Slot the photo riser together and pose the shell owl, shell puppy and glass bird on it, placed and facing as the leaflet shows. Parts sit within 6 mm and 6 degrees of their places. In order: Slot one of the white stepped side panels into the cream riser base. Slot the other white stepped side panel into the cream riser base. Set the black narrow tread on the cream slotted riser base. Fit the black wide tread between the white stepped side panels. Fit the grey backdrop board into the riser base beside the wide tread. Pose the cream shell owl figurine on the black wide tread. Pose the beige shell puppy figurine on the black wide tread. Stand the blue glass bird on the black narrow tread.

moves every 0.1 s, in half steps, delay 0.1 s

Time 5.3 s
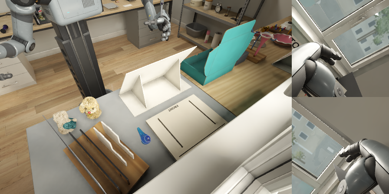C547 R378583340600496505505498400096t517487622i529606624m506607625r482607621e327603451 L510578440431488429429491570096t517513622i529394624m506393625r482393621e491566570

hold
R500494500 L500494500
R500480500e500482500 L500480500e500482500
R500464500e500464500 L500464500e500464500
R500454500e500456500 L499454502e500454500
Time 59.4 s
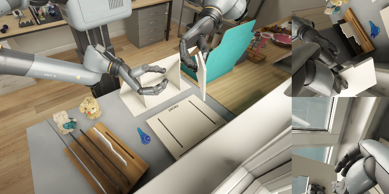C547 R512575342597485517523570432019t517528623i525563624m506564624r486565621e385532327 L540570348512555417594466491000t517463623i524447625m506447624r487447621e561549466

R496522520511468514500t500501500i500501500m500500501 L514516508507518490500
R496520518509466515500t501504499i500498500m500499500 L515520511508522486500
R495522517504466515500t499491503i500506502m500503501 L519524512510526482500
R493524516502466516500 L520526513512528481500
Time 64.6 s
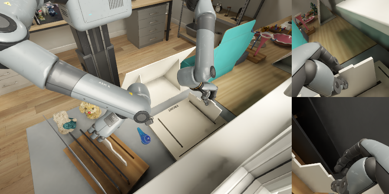C547 R459629323460587528434493426018t516530624i525564625m506564624r486565621e424536324 L576638370521597488417511446000t517463623i524447625m506447624r487447621e554544434

L506504492497502503500
L511504496496500505500
L512506499495500507500
L508508501496500505500
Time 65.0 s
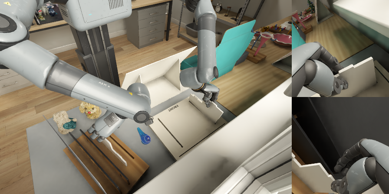C547 R459629323460587528434493426018t516530624i525564625m506564624r486565621e424536324 L577639369518597485416507446000t517463623i524447625m506446624r487447621e554545433

L501510503497500501500
L497510503495500498500
L496508505493500495500
L495504507493500495500
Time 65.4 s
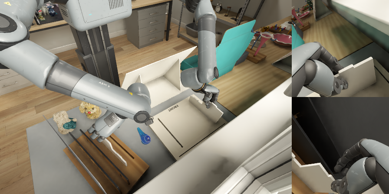C547 R459629323460587528434493426018t516530624i525564625m506564624r486565621e424536324 L577641369518597482416505446000t517463623i524447625m506447624r487447621e555546435

L498504505495500496500
L498502504
L499502502498500499500
hold
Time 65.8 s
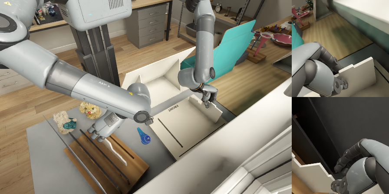C547 R459629323460587528434493426018t516530624i525564625m506564624r486565621e424536324 L577642370520596479416506446000t517462623i524447625m506447624r487447621e555546436

hold
Lt506469485i498520491m500508496r500504498
Lt502489497i499507498m500503499r500501499
Lt500501500i500499500m500499500r500499500
Lt500501500i500499500m500499500r500499500
L500502500t500501499i500498499m500498499r500498500
Lt500501500i500498500m500497500r500497500
